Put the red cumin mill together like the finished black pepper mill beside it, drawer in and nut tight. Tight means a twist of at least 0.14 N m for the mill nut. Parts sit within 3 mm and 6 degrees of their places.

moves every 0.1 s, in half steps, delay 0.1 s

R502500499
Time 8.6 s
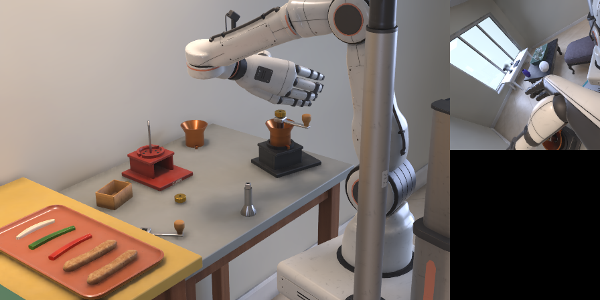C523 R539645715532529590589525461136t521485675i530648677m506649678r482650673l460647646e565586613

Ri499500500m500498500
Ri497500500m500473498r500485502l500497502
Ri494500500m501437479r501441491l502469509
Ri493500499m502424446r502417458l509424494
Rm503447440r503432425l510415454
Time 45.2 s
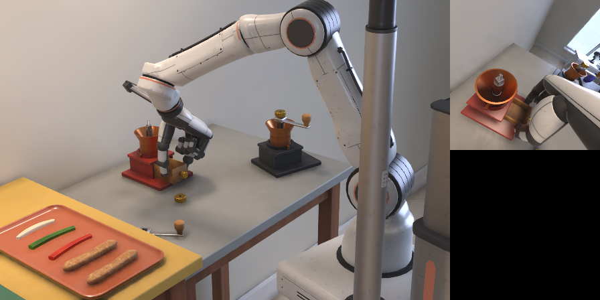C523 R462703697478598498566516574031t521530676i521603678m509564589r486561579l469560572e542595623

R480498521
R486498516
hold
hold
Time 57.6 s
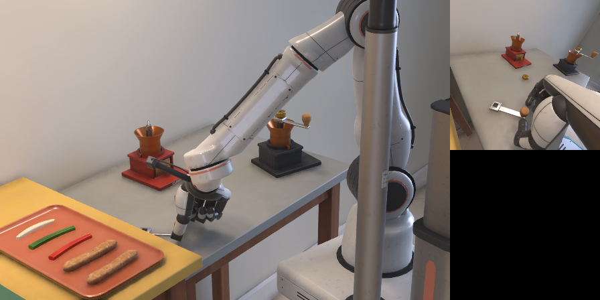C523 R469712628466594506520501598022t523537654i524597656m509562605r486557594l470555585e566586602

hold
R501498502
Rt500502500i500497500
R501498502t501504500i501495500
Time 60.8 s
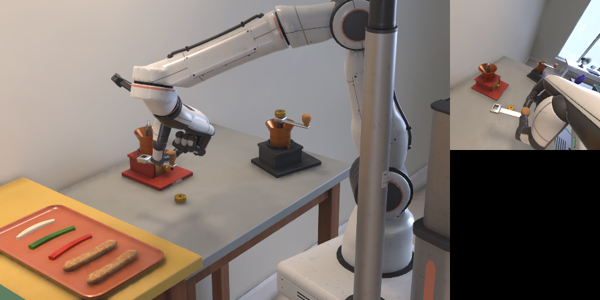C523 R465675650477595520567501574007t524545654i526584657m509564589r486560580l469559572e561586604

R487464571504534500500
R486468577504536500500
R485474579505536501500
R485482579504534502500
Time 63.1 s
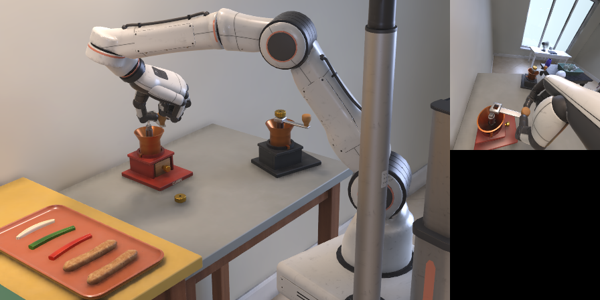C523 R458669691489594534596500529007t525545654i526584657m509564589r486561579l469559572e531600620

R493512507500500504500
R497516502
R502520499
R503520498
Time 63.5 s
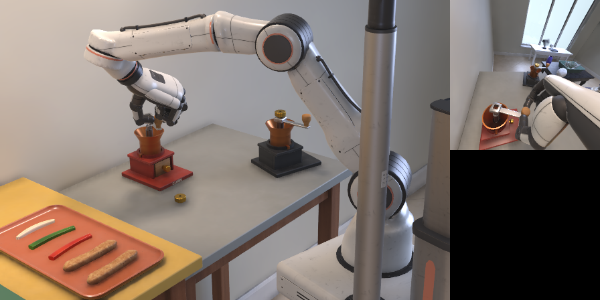C523 R455672693487593534596503529007t525545654i526584657m509564589r486561579l469559572e529602621

R503514498
R503508498t503512496
R506506499
R505504501
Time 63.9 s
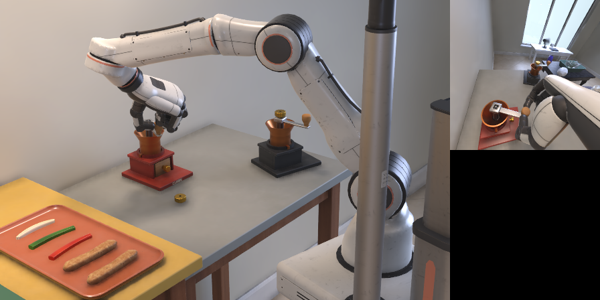C523 R455675692487593534596503529007t525545654i526584657m509564589r486561579l469559572e529602621

hold
R502498503
R499498503
R497500499
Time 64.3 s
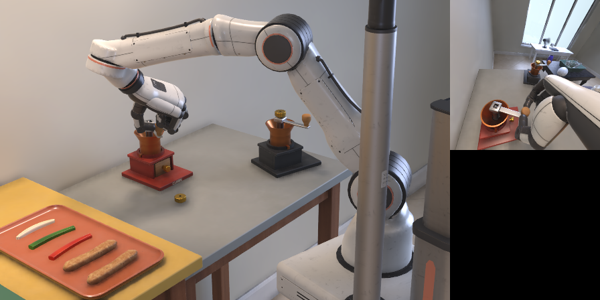C523 R455676693487593534596503529007t525545654i526584657m509564589r486561579l469559572e529602621

R498500497
R502500496
R505500497
R506502499
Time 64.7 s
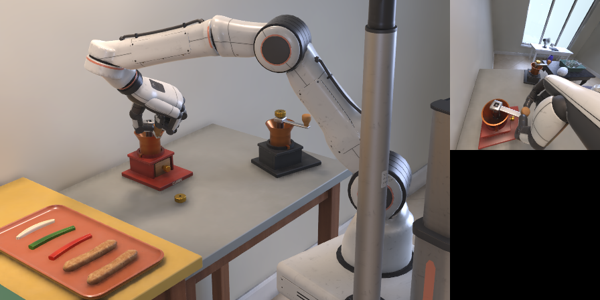C523 R454677692487593534596503529007t526545654i526584657m509564589r486561579l469559572e528602621

R505504501
R504504502
R501506502
hold
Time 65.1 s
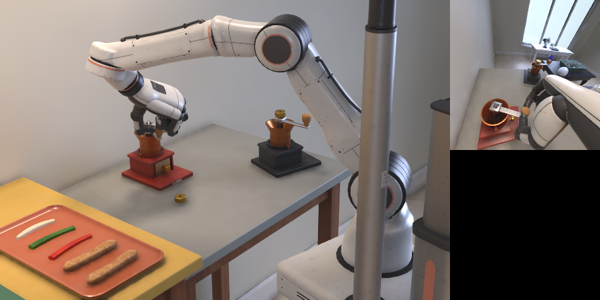C523 R455678693487593534596503529007t526545654i526584657m509564589r486561579l469559572e529602621

R503502501
hold
hold
hold
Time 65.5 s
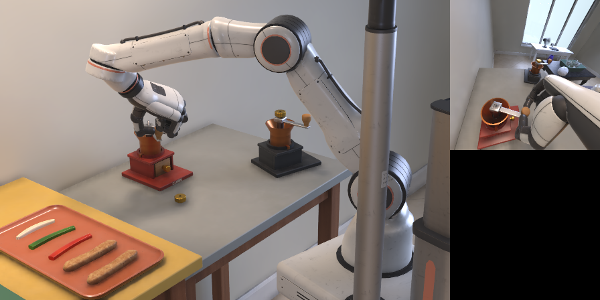C523 R455679693487593534596503529007t525545654i526584657m509564589r486561579l469559572e528602621

Rt501506498i500494498
Rt499500500i500499500
Rt500499500i500501500
Rt501499500i501501500
Rt501498499i500502499
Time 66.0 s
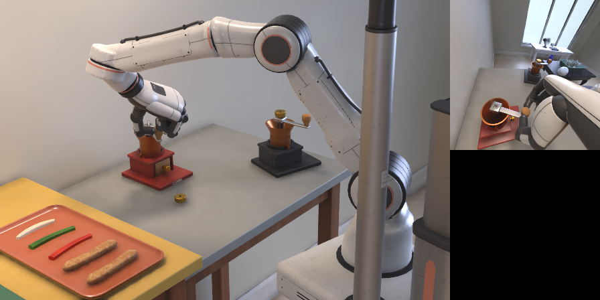C523 R455679693487593534596503529009t525544655i526585657m509564589r486561579l469559572e528602622

Rt501497499i500502499
Rt499493501i499508499m500499506r500498505l501498504
Rt499496501i499507500m500499508l500498504
Rt499499500m500500508r500498510l501497508
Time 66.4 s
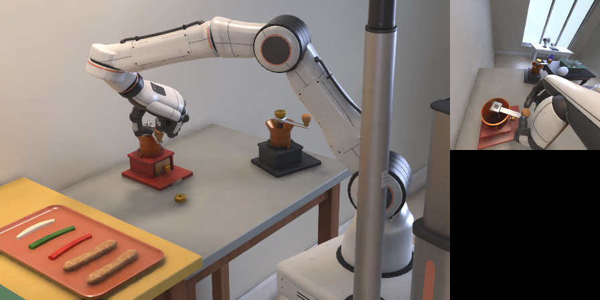C523 R455679693487593534596503529015t525540654i526589656m509563591r486560581l469559573e528602622

Rt499502500i499501500m500500508r500498507l500499505
Rm500499507r499500505l500500504
Rt500501500m500499506r500500503l500500502
Rm500500502r500500503l501500502
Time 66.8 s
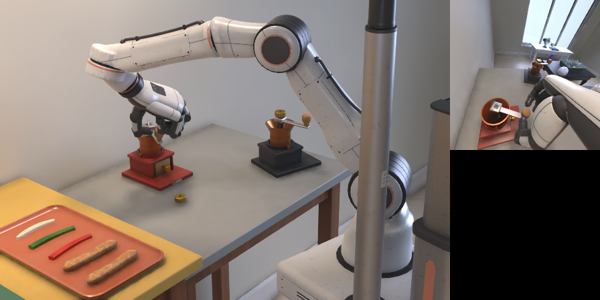C523 R455679693487593534596503529017t524539655i524594656m509562602r486558590l469556581e528602622

Rm500500501l501500502
Rr500499502l501500502
hold
Rl500499501
R504498500
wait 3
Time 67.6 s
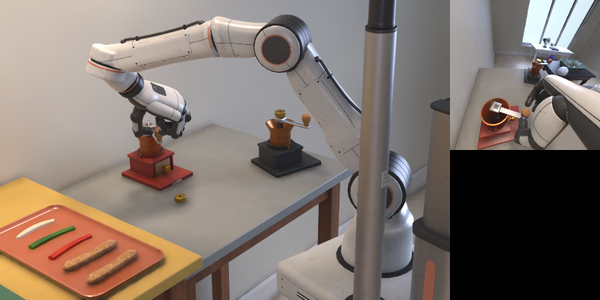C523 R455679693487593534596503529016t524540655i524594656m509562605r486557594l469555584e528602622

R507478489t499495500i499505500
R511462477
R522470463495492496500
R531492455491480489500
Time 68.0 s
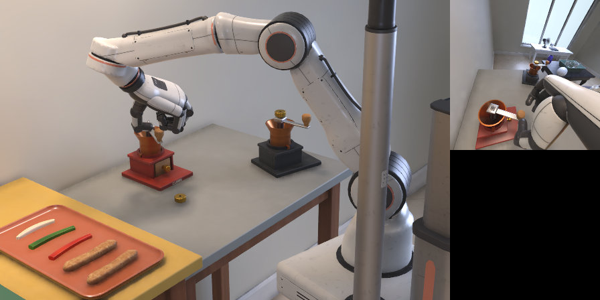C523 R456674689486593533595503530023t523536655i524598657m509562605r486557594l469555584e530600620

R536512455487474487500
R535526458486472485500
R534536463484470486500
R532540464484470486500
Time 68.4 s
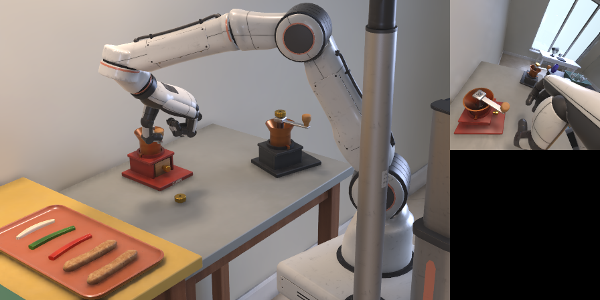C523 R463677680490597524589498546024t523535655i523599657m509562605r486557594l469555584e538595616

R529540466486470488500
R527544467484468489500
R528546469482468490500
R527546472483472492500
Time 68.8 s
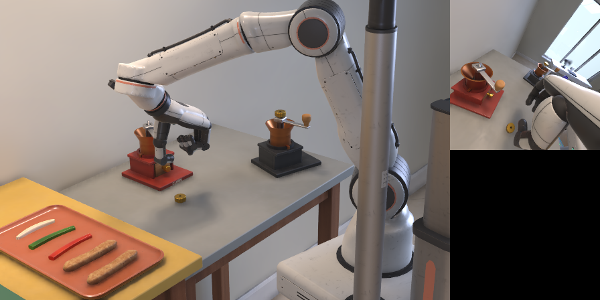C523 R469688671496600509573497568024t523535655i523599657m509562605r486557594l469555584e544592613

R523546472488478496500
R518542475492486498500
R511522487495494499500
R505504497
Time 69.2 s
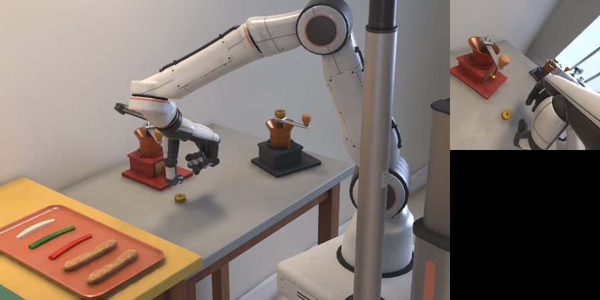C523 R474698665499600500562500578024t523535655i523599657m509562605r486557594l469555584e548591611

R503498501500500500500
hold
R501502502
R495514508
R487530513
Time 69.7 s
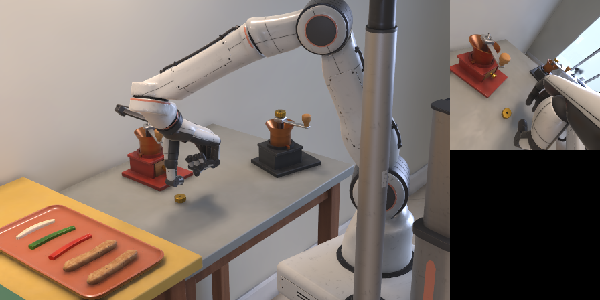C523 R474699665499600500562500579024t523535655i523599657m509562605r486557594l469555584e548591611

R485546514
R485552514
R488548512
R492540510
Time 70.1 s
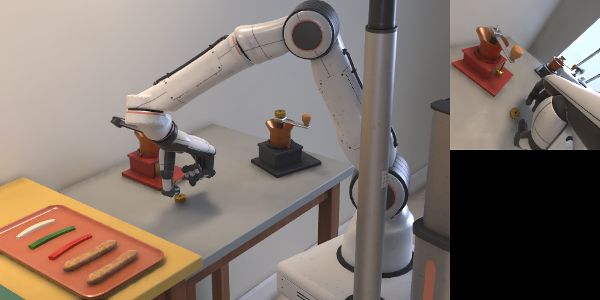C523 R470708668500600500562500579024t523535655i523599657m509562605r486557594l469555584e541594614

R494528506
R496518505
R499508503
hold
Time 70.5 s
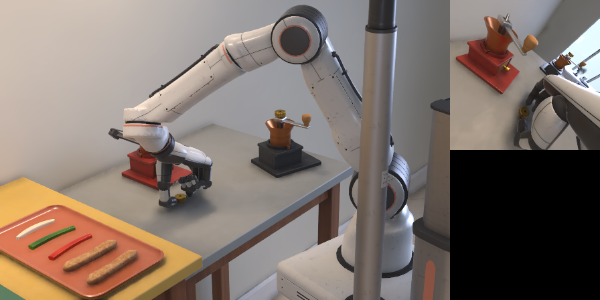C523 R468715670500600500562500579024t523535655i523599657m509562605r486557594l469555584e536596616

hold
Rt501509500i501495500
hold
Rt501506500i501495500
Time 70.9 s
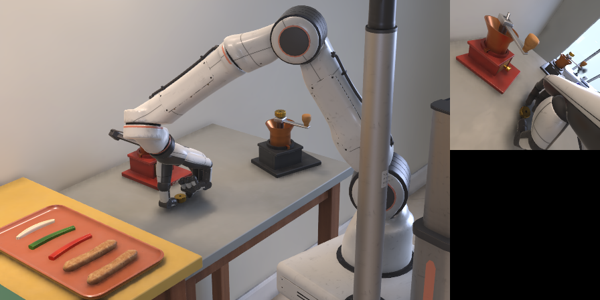C523 R468715670499600500562500579021t524537655i524598656m509562605r486557594l469555584e536596616

Rt500496500i501495500
Ri500495500
Rt500497499i500499499
Rt501507498i501494498m500500497r500501497l501501498
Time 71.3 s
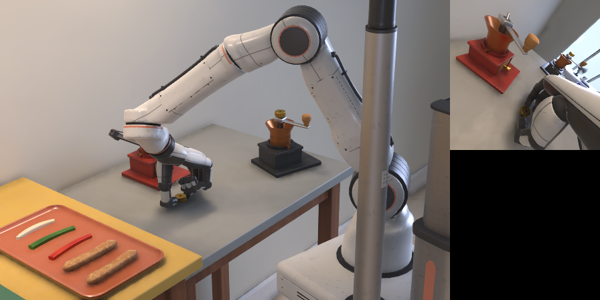C523 R468715670499600500562500579016t524539655i525591657m509562605r486557594l469555584e536596616

Rt501513497i502490496m500499495r500500496l501501496
Rt501513497i502489496m500500495r500500496l501501496
Ri502489496m500500495r500500496l501501496
Rm500500496r500500496l501501497
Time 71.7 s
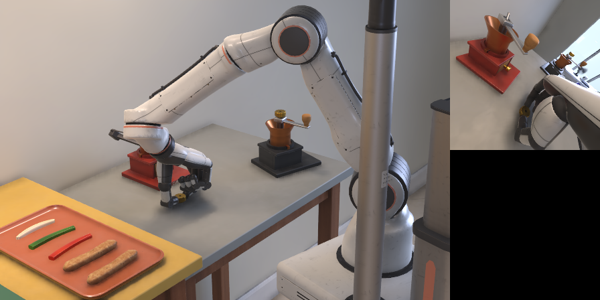C523 R468715670499600500562500579011t524543654i525588656m509561600r486557590l470556581e536596616

Rm500500496r500500496l500501497
Rt501510496i501489495m500500496r500501496l500501497
Rm500500496r500501496l500501497
Rm500500496r500501496l500501497
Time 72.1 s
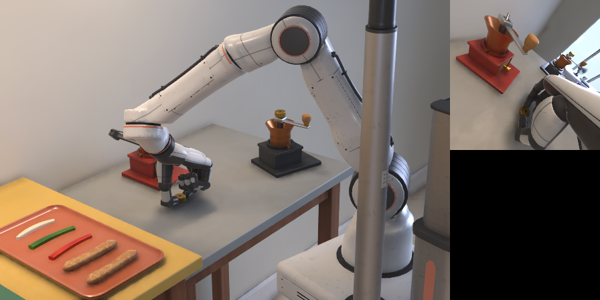C523 R468715670499600500562500579011t524543654i525588656m509562595r486557585l470558576e536596616

R503484501
R504456502t500507497i501493497m500501497r499501497l500501498
R507428512t500505498i501494498m500502498r499502498l500501498
R510408524t501504498i501495498m500502498
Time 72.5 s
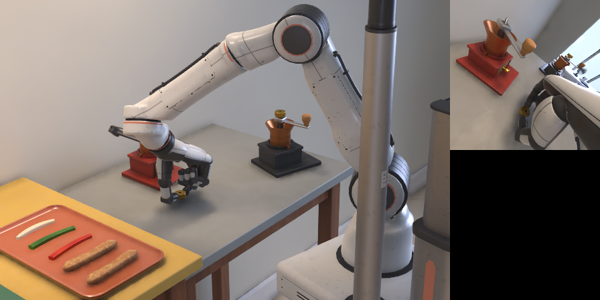C523 R468711670499600500562500579011t524543654i525588656m509562591r486558581l469559573e538595615

R510408531500496500500t501506498i501494498r500502499
R511422533500488500500t501508497i501493497
R508446528500478500500t501509497i502491496
R506464522502470499500t501510497i502490496
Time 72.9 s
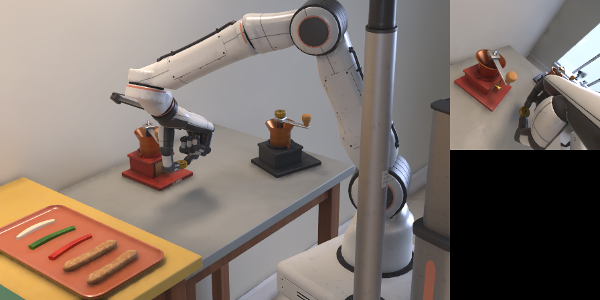C523 R470693676499600500558501581013t525542654i525588656m509564589r486560579l469560572e547591614

R505474516503464501500t501511496i502489495
R506476513501462502500
R504476514501462502500t501512496i502488495
R504478514501464502500
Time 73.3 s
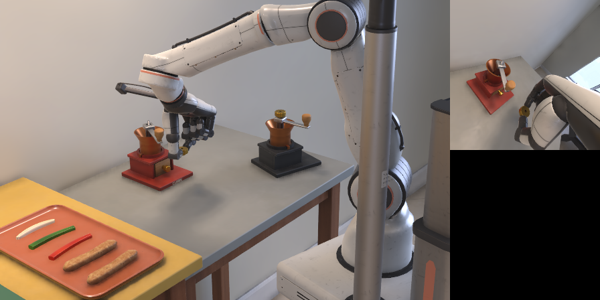C523 R471687680499600500539500592012t525543654i525588656m509564589r486561579l469560572e555588612

R503478512501464502500
R502476515501464502500
R502478515501464502500
R500480516501462502500
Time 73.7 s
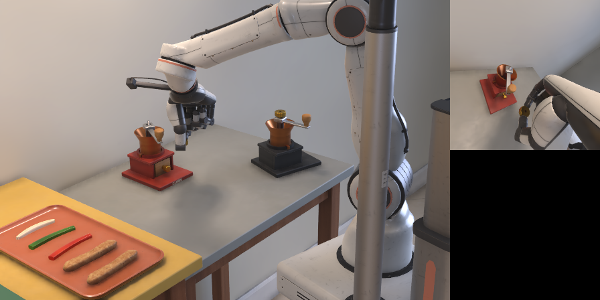C523 R471682683499600500508500600012t525543654i525588656m509564589r486561579l469560572e564586610

R500480516501464502500
R498478515501464502500
R498480515501464502500
R498480515501462502500
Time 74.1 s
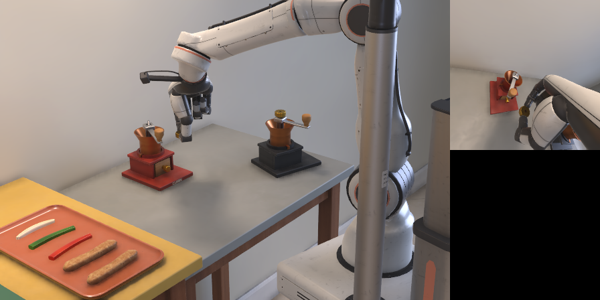C523 R470678686500600500480500598012t525543654i525588656m509564589r486561579l469560572e570585608

R496482516501462502500
R494482518499464503500
R493482519499464503500
R493482519499464503500
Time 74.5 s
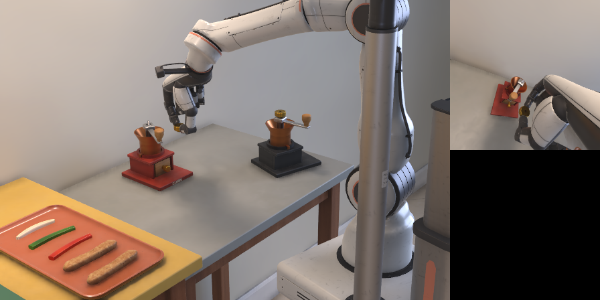C523 R469674690500600501453499588012t525543654i525588656m509564589r486561579l469560572e572585607

R490484518499464503500
R487486517499462503500
R486488516499462503500
R486488516499464503500
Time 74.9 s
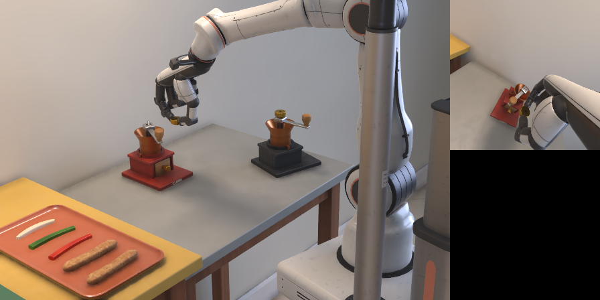C523 R467672694500600501433499574012t525543654i525588656m509564589r486561579l469560572e571585609

R486490516499464503500
R483492515499464503500
R482494516499462503500
R483494515498464501500
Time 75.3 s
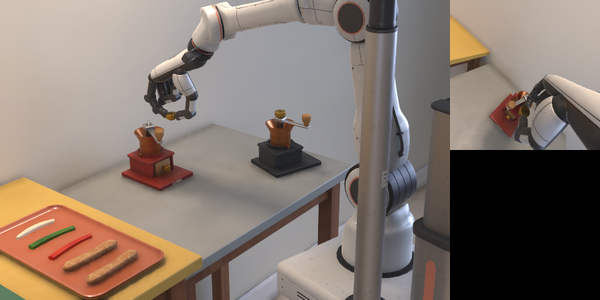C523 R463669698500600502413499549012t525543654i525588656m509564589r486561579l469560572e567586614

R482496513498464501500
R481496514498462501500
R482498513498464501500
R482500513497464502500
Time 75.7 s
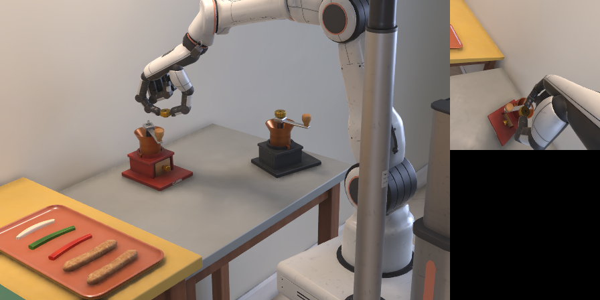C523 R459669701500600502403500522012t525543654i525588656m509564589r486561579l469560572e561589622

R482502513497464502500
R481502514498464501500
R482502513499464503500
R482502513498462501500
